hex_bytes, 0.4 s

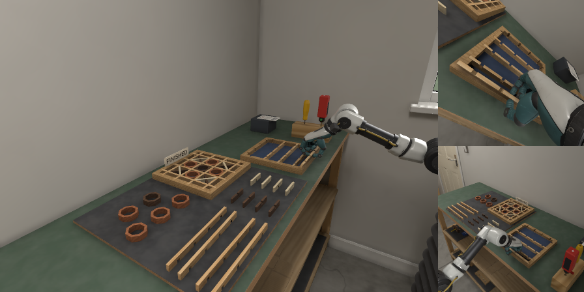R 376 448 994, -2 100 1, -83 -2 56, 2, tips 17 34 107, 18 58 108, 7 43 74, -10 40 66, -21 39 60. Base. Camera 469, -1 36 93, 100 2 0

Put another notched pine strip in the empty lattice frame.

80581A7F48227F47FEFED7FF81E7F480A7E17F8800800800800800800800800800800800800
